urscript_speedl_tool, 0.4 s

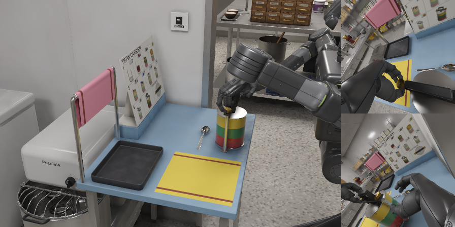R 316 655 1484, -40 21 -89, -91 0 41, 40, tips 15 20 124, 24 75 125, 6 74 125, -10 41 66, -21 39 59. L 221 624 1273, 0 100 0, 97 0 25, 19, tips 15 -27 124, 24 -63 125, 6 -60 125, -10 -40 62, -21 -40 55. Base. Camera 1642, 0 45 89, 100 0 0

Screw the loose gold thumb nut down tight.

speedl(in_tool([0.000, 0.000, 0.001, 0.00, 0.00, 0.00]), a=5) # right
rq_move(149) # right
set_thumb([0.000, 0.000, 0.000]) # right
set_index([0.000, 0.000, 0.000]) # right
set_middle([0.000, 0.000, 0.000]) # right
set_ring([0.000, 0.000, 0.000]) # right
set_little([0.000, 0.000, 0.000]) # right
speedl(in_tool([0.003, 0.000, 0.001, -0.01, 0.01, 1.65]), a=5) # left
rq_move(244) # left
set_thumb([0.002, -0.002, -0.002]) # left
set_index([0.000, 0.000, 0.000]) # left
set_middle([0.000, 0.000, 0.000]) # left
set_ring([0.000, -0.001, -0.009]) # left
set_little([-0.002, 0.001, -0.004]) # left
set_base([0.000, 0.000, 0.000])
